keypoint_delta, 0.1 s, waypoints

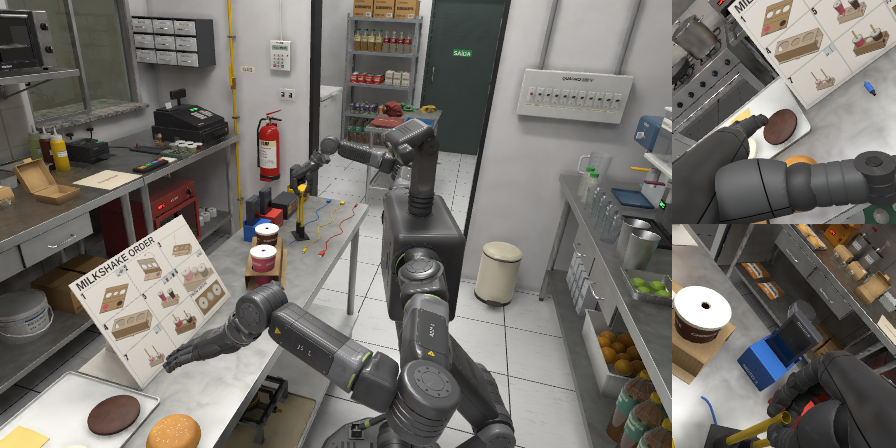R -107 635 1632, 0 100 0, -100 0 -7, 1, tips 15 37 124, 24 55 125, 6 53 125, -10 40 58, -21 40 53. L -205 657 682, 0 100 0, 96 0 -27, 96, tips 115 7 57, 26 -141 100, 5 -153 102, -17 -145 98, -38 -123 84. Base. Camera 1709, 2 42 91, 100 -4 0

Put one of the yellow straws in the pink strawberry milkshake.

R498441493495501500504501501t501509497i499495498m500496498r500500500l500501499 L499501499500500501500499501t500501500i500499499m500500500r500500500l500499500 B500500500
